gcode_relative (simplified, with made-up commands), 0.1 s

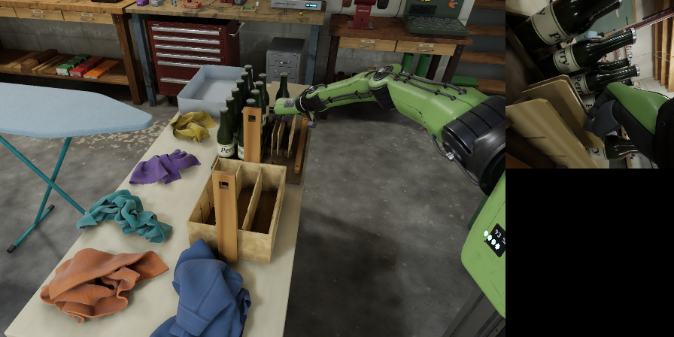R 240 -871 118, -9 -59 -80, 93 -33 14, 0, tips 15 41 124, 17 53 125, 6 44 65, -10 41 57. Base. Camera 516 248 773, -11 -78 -61, -99 14 1

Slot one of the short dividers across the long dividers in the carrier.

G91 G1 X0.5 Y0.7 Z11.6
